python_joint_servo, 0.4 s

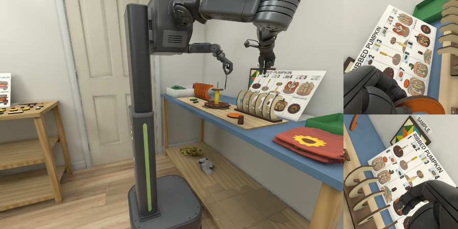R joints 53 65 -62 119 61 -57 23, 487 -212 1062, 0 0 -100, 86 52 0, 44, tips 13 11 104, 20 68 105, 5 68 106, -9 34 55, -18 33 50. L joints 70 49 -79 97 72 -50 4, 568 160 1048, 3 3 -100, -72 70 0, 0, tips 13 -34 104, 19 -46 105, 6 -46 104, -8 -34 48, -18 -34 44. Torso joints 859. Base. Camera -237 -845 1088, 33 90 -28, 94 -35 -1
right.servo_j([0.931, 1.141, -1.088, 2.082, 1.062, -0.992, 0.396])
right.gripper.move(0.044)
right.move_thumb(0.013, 0.011, 0.104)
right.move_index(0.020, 0.068, 0.105)
right.move_middle(0.005, 0.068, 0.106)
right.move_ring(-0.009, 0.034, 0.055)
right.move_little(-0.018, 0.033, 0.050)
left.servo_j([1.219, 0.857, -1.383, 1.691, 1.252, -0.876, 0.069])
left.gripper.move(0.000)
left.move_thumb(0.013, -0.034, 0.104)
left.move_index(0.019, -0.046, 0.105)
left.move_middle(0.006, -0.046, 0.104)
left.move_ring(-0.008, -0.034, 0.048)
left.move_little(-0.018, -0.034, 0.044)
torso.move(0.859)
base.move(0.000, 0.000, 0.000)

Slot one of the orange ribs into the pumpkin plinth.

right.servo_j([0.933, 1.142, -1.087, 2.085, 1.062, -0.994, 0.398])
right.move_little(-0.018, 0.032, 0.051)
left.servo_j([1.153, 0.584, -1.458, 1.911, 0.549, -1.332, 1.176])
left.move_thumb(0.019, -0.068, 0.082)
left.move_index(0.016, -0.028, 0.095)
left.move_middle(0.004, -0.030, 0.095)
left.move_ring(-0.008, -0.034, 0.049)
torso.move(0.858)
